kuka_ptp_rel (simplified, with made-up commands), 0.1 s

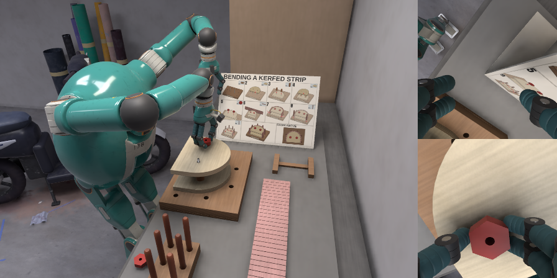R joints 119 37 -80 103 -76 84 14, 398 33 160, 0 0 -100, -22 -98 0, 30, tips 0 -24 145, 12 23 146, -12 24 147. L joints 149 105 -110 139 -64 89 105, 300 291 225, 0 1 -100, 69 72 0, 62, tips 0 40 146, 12 -39 147, -12 -39 147. Torso joints 441. Base. Camera 815 -774 739, -38 76 -53, 91 42 -6

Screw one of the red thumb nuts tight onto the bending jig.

R: PTP_REL {A1 0.62, A2 0.10, A3 -0.79, A4 -0.01, A5 0.50, A6 -0.70, A7 11.39}
R: GRIP(14.9)
L: GRIP(61.9)
